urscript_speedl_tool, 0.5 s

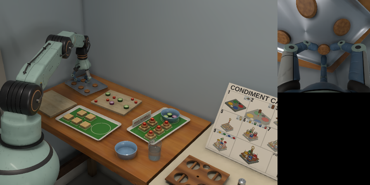R -311 860 1708, 0 100 0, -68 0 74, 36, tips 0 -25 133, 23 13 132, -23 13 132. Base. Camera 1663, 1 48 88, 100 -3 0

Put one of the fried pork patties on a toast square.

speedl(in_tool([0.000, 0.000, -0.005, 0.00, 0.00, 0.00]), a=5)
rq_move(233)
set_thumb([0.000, 0.003, -0.003])
set_index([-0.011, -0.006, -0.005])
set_middle([0.009, -0.006, -0.005])
set_base([0.000, 0.000, 0.000])
